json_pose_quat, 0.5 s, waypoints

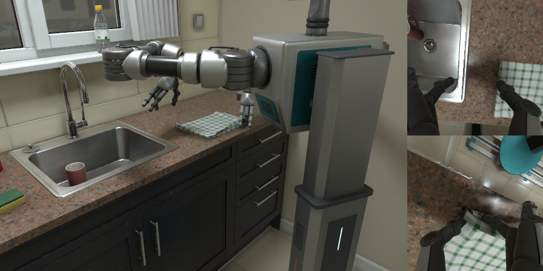R 566 -57 187, -2 2 -100, -81 58 2, 25, tips 0 -24 143, 23 90 139, 0 18 144, -23 90 139. L 556 364 323, 22 14 -97, 43 -90 -3, 79, tips 0 49 145, 23 -103 129, 0 -48 147, -23 -102 129. Base. Camera -783 679 750, 86 -32 -39, -35 -94 -2
{"right": {"position": [0.566, -0.057, 0.187], "rotation": [0.005, 0.458, -0.889, -0.011], "gripper": 0.025, "thumb": [0.000, -0.024, 0.143], "index": [0.023, 0.090, 0.139], "middle": [0.000, 0.018, 0.144], "ring": [-0.023, 0.090, 0.139]}, "left": {"position": [0.556, 0.364, 0.323], "rotation": [0.045, -0.967, -0.219, -0.122], "gripper": 0.079, "thumb": [0.000, 0.049, 0.145], "index": [0.023, -0.103, 0.129], "middle": [0.000, -0.048, 0.147], "ring": [-0.023, -0.102, 0.129]}, "base": [0.000, 0.000, 0.000]}

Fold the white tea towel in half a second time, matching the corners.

{"right": {"position": [0.567, -0.061, 0.186], "rotation": [0.007, 0.492, -0.870, -0.013], "gripper": 0.038, "thumb": [0.000, -0.029, 0.145], "index": [0.023, 0.103, 0.129], "middle": [0.000, 0.026, 0.147], "ring": [-0.023, 0.098, 0.133]}, "left": {"gripper": 0.080}}
